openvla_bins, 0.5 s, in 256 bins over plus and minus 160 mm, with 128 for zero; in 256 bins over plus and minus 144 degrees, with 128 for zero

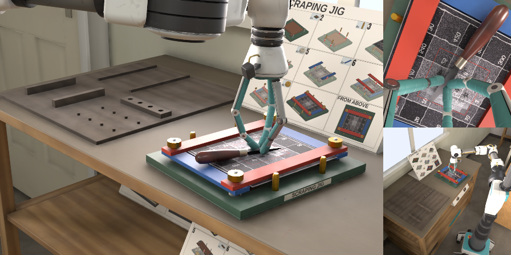R 132 37 1180, -3 94 35, -52 -31 79, 5, tips 0 -12 199, 2 5 198, -7 5 198. Base. Camera 508, 0 -93 -36

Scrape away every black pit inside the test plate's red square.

130 129 125 128 129 129 0 128 128 128 128 128 128 128 128 128 128 128 128
